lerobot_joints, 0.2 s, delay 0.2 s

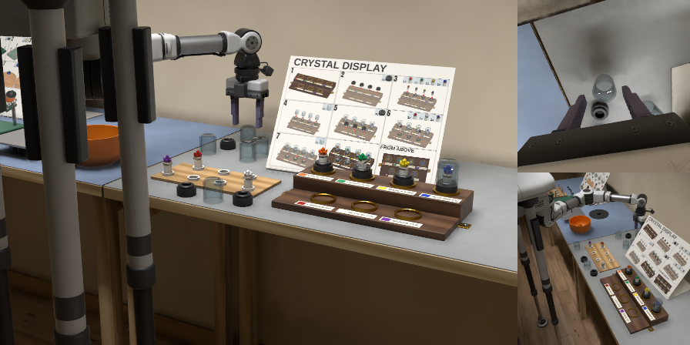R joints -19 89 89 70 92 90 144, 848 -176 865, 1 0 -100, -26 -96 0, 64. Torso joints 613. Base. Camera -1150 -721 1355, 93 24 -29, 25 -97 0
{"j1.pos": -18.7, "j2.pos": 88.6, "j3.pos": 88.9, "j4.pos": 69.6, "j5.pos": 91.8, "j6.pos": 90.1, "j7.pos": 144.4, "grip.pos": 59, "t1.pos": 612.8, "forward.pos": 0.0, "left.pos": 0.0, "turn_left.pos": 0.0}

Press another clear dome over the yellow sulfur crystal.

{"j1.pos": -18.7, "j2.pos": 86.7, "j3.pos": 90.5, "j4.pos": 69.6, "j5.pos": 93.2, "j6.pos": 87.9, "j7.pos": 144.3, "grip.pos": 59, "t1.pos": 612.9, "forward.pos": 0.0, "left.pos": -0.1, "turn_left.pos": 0.0}
